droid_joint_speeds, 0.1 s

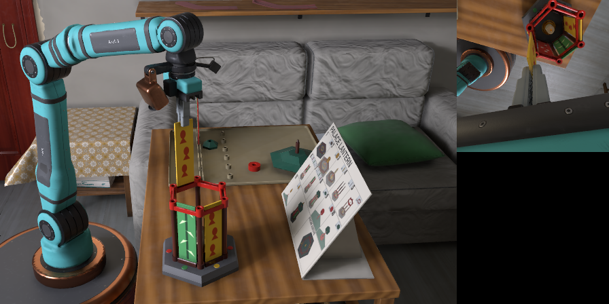R joints 23 0 77 0 103 110, 588 -222 394, -1 0 -100, 73 -68 -1, 3. Base. Camera 944 -1379 931, -18 87 -46, 98 21 0

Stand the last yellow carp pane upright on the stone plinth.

[0.01, -0.06, 0.26, 0.00, -0.20, -0.01, 1.00, 0.000, 0.000, 0.00]
